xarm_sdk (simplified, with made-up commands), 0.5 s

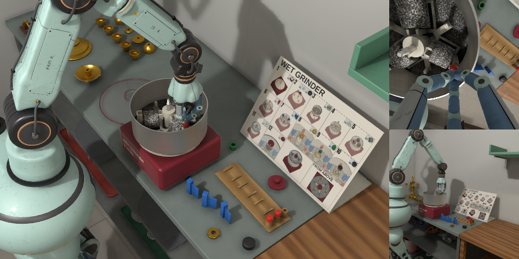R 389 -109 250, 0 -1 -100, -1 -100 1, 0, tips 0 -7 147, 6 4 148, -7 4 147. Base. Camera -258 -1009 1365, 41 55 -73, 80 -60 0
arm.set_servo_cartesian([388.9, -108.9, 249.7, 179.6, 0.2, -0.7])
arm.set_gripper_position(0)
arm.move_thumb(0.0, -6.9, 147.0)
arm.move_index(6.4, 3.8, 147.5)
arm.move_middle(-6.9, 3.9, 147.0)
base.move(0.0, 0.0, 0.0)

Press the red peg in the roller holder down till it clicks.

arm.set_servo_cartesian([389.0, -109.0, 224.6, 179.6, 0.2, -0.7])
arm.move_thumb(0.0, -1.7, 144.5)
arm.move_index(0.2, 0.2, 143.9)
arm.move_middle(-1.5, 0.4, 143.7)
